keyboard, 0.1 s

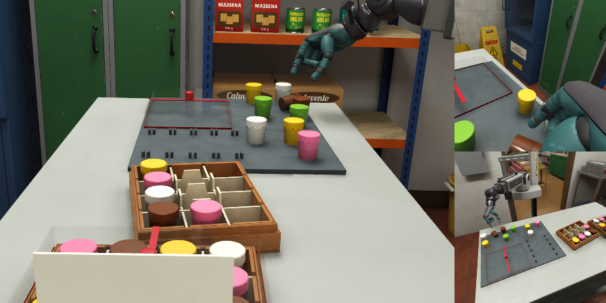R 186 252 1292, -43 85 -30, -58 0 82, 31, tips 15 13 122, 15 82 123, 6 37 87, -9 31 79, -18 32 70. Base. Camera 1240, 1 33 94, 100 -3 0

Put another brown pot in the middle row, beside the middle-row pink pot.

> a1 f8 w8 k1 e3 j2
